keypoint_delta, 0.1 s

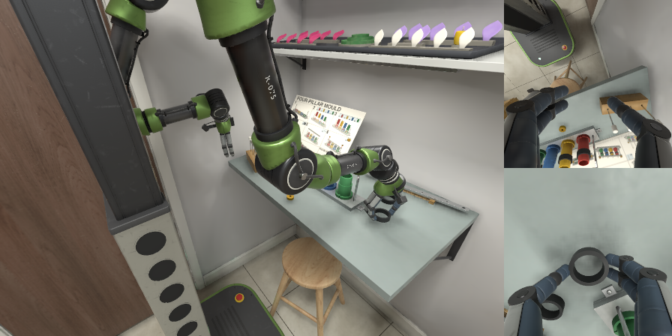R 399 591 626, 0 100 0, -99 0 -12, 49, tips 0 -33 145, 12 33 147, -12 33 147. L -130 448 908, 7 99 8, -9 -7 99, 56, tips 0 37 145, 12 -36 147, -12 -37 147. Base. Camera 1484, -4 52 85, 100 8 0

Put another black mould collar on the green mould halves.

R499491500485500497514499501t500510498i500490498m500490499 L500500500500500504500500496t500500500i500500500m500500500 B500500500
